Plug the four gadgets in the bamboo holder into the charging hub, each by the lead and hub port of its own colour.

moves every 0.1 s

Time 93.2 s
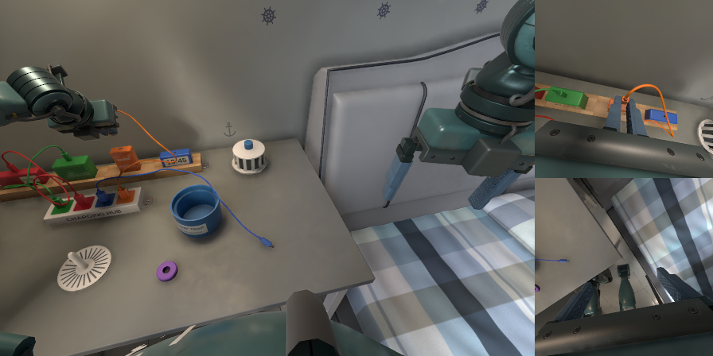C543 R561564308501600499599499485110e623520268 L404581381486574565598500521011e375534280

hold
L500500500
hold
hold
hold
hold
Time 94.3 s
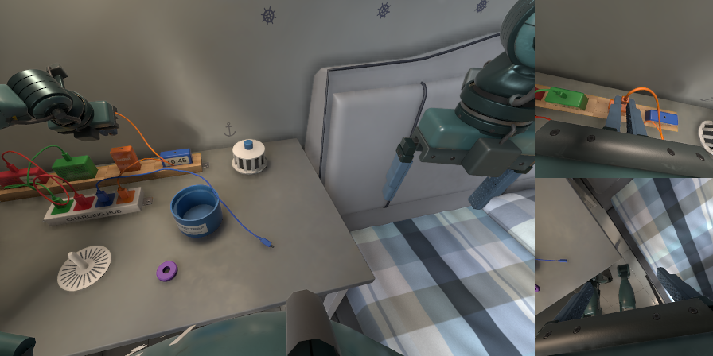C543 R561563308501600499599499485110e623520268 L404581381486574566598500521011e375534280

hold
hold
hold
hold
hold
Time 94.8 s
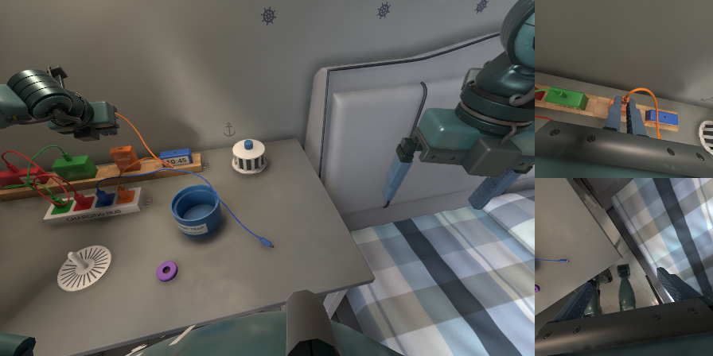C543 R561563308501600499599499485110e623520268 L404581381486574566598500521011e375534280

hold
hold
hold
hold
hold
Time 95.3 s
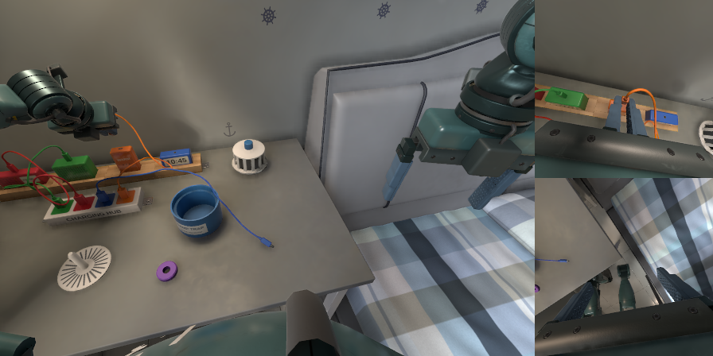C543 R561563308501600499599499485110e623520268 L404581381486574566598500521011e375534280

hold
hold
hold
hold
hold
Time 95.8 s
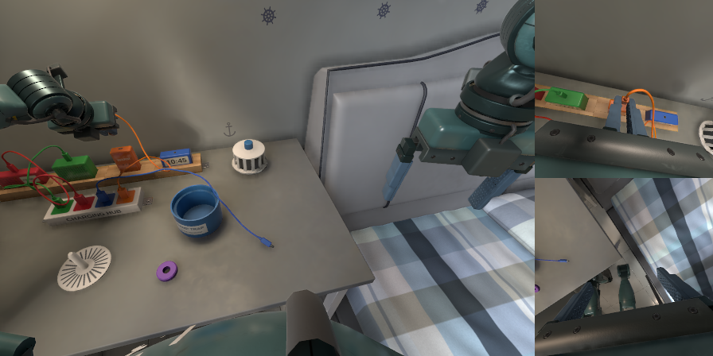C543 R561563308501600499599499485110e623520268 L404581381486574566598500521011e375534280

hold
hold
hold
hold
hold
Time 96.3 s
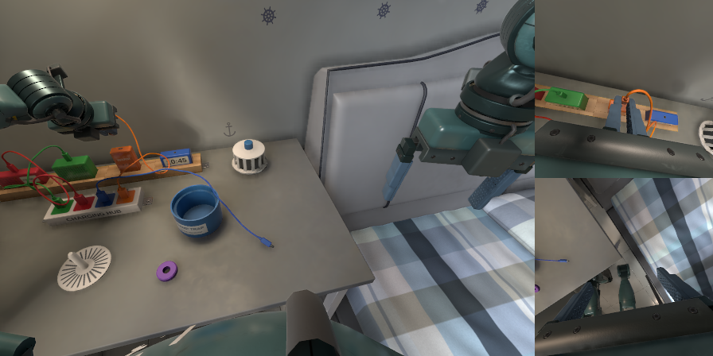C543 R561563308501600499599499485110e623520268 L404581381486574566598500521011e375534280

hold
hold
hold
hold
hold
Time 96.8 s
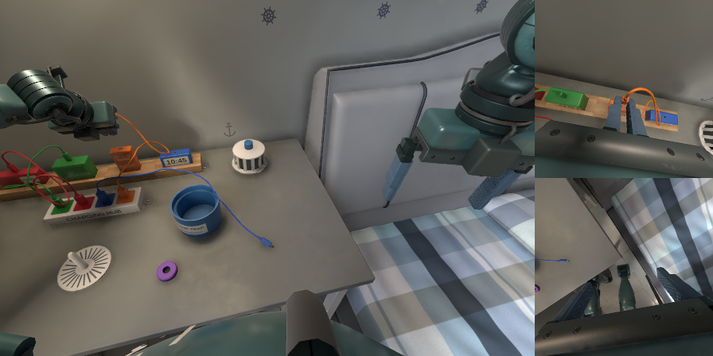C543 R561563308501600499599499485110e623520268 L404581381486574566598500521011e375534280

hold
hold
L500505500
L500510500
L500516500
L500518501501500501500
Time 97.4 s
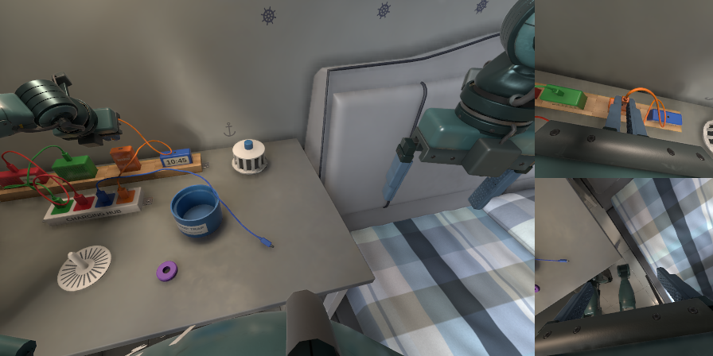C543 R561563308501600499599499485110e623520268 L404586381486574566598500521011e375535280

L499517501
L500512500
L500506499
hold
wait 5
L500500501
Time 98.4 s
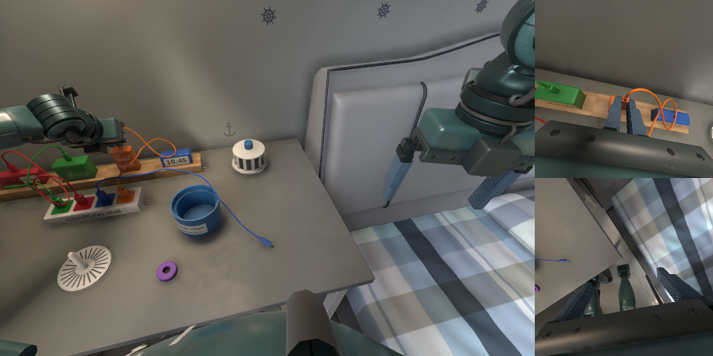C543 R561563308501600499599499485110e623520268 L403591381485573566598501521011e375536280

L500501501500499499500
L500503501
L500505500
L500506499499500500500
L499507498498500500500
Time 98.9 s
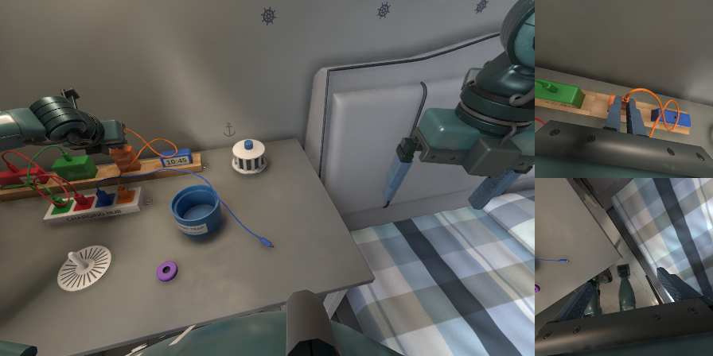C543 R561563308501600499599499485110e623520268 L403592382485573566598500522011e376536281

L499510496497499500500
L499513495496499500500
L498517494
L498520494495499500500
hold
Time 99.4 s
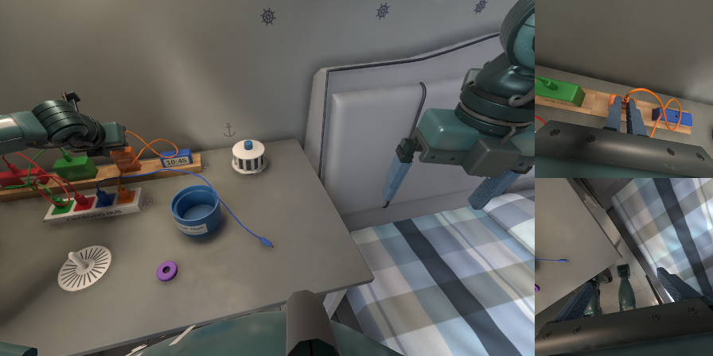C543 R561564309500600500599499485110e622520268 L403593381484573566597500523011e375537281

L498519495
hold
L497515496
L498510499497500500500
L498505502498501500500
L499502503499501500500
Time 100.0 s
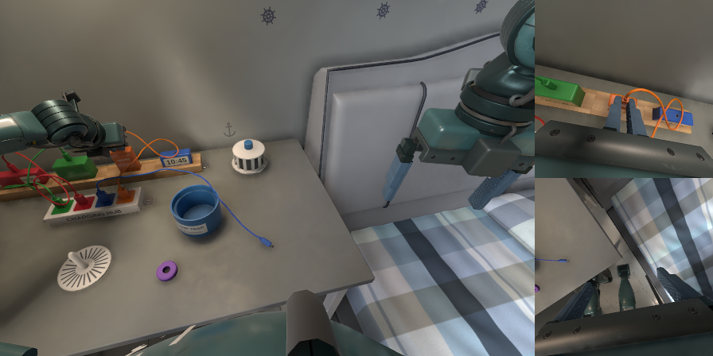C543 R561564308501600499599499485110e623520268 L403593381485574566598500522011e376537281

L499500503500500500500
hold
hold
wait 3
L500499500501500500513
hold
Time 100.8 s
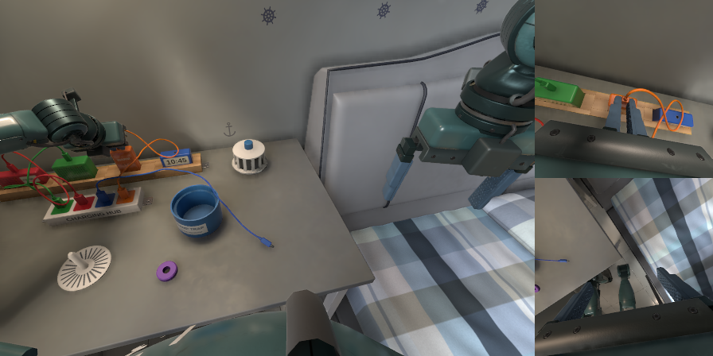C543 R561563308501600499599499485110e623519268 L403593382485574566598500522011e376537281

hold
hold
hold
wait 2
L500496496
L502490492
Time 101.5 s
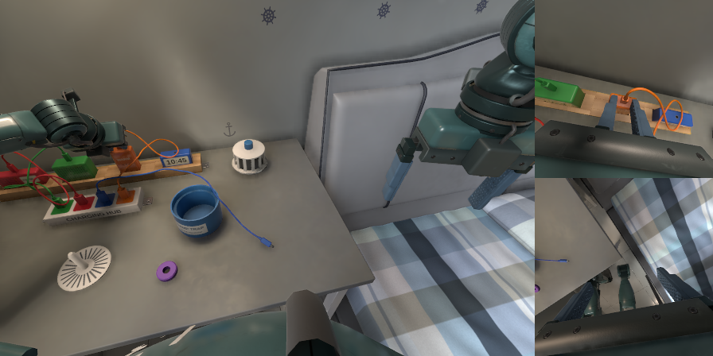C543 R561563308501600499599499485110e623520268 L403593381485574566598500522024e375537280

L503485487
L505482483499500500500
L508479478497499499500
L513477474495498497500
L522477469492496495500
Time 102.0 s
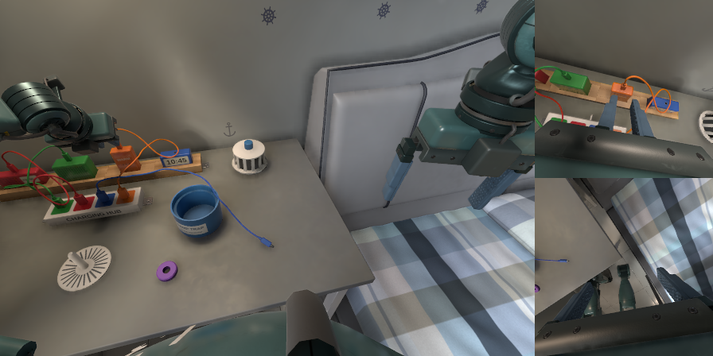C543 R561563308501600499599499485110e623520268 L407582371486576563597499524024e373535274

L531478465488495493500
L541483464485494491500e505489511
L547489465484493490500
L551495469483492490500
L553500472482492489500
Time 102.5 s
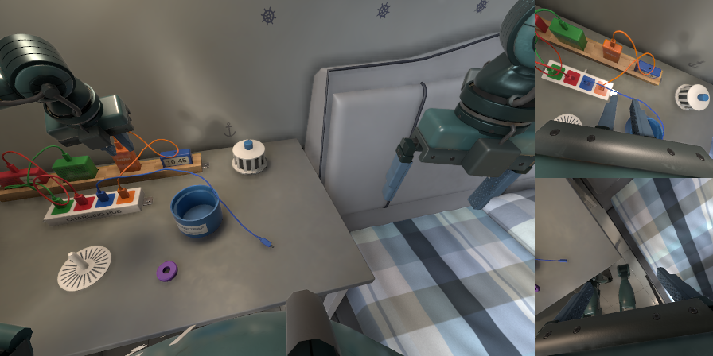C543 R561564308501600499599499485110e623520268 L428575352493591540593492536024e376531281

L555504475482493489500
L556508476482493489500e522492532
L557511478482492488500e525494532
L556513480482492488500e525499530
L555516483482492488500e525503528
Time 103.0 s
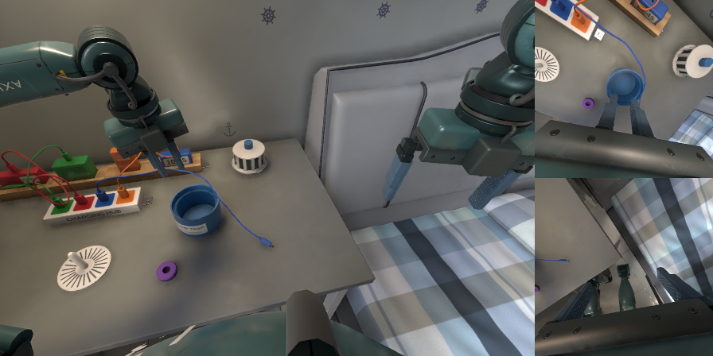C543 R561563308501600499599499485110e623519268 L458579340508599508584488553024e388527297

L555519484482492488500
L554522485482492488500
L553524487482492488500
L551527489482492488500
L547531491482492488500
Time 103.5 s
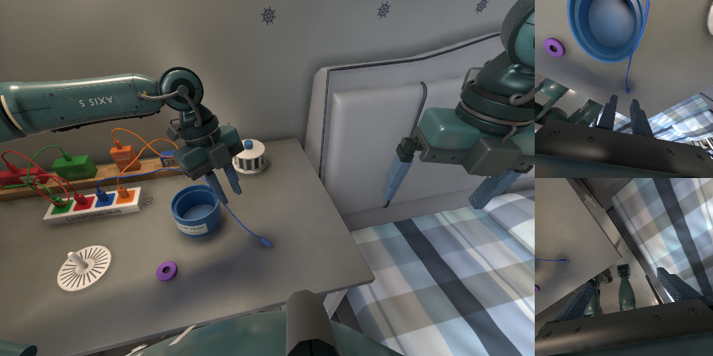C543 R561563308501600499599499485110e623519268 L486590332530593478573493568024e402535310

L538534495483492489500
L528535498485493490500
L516527500490495492500e508520502
L506518501495497495500
L501509501498498498500
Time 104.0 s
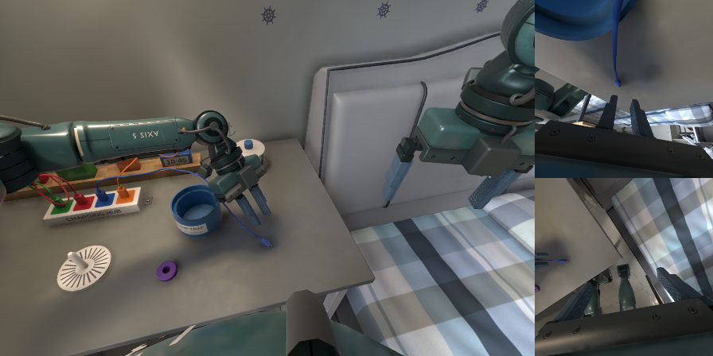C543 R561563308501600499599499485110e623519268 L499605330546580462564499576024e410548314

hold
hold
hold
hold
L501503497501497502500
L502507493502494503500
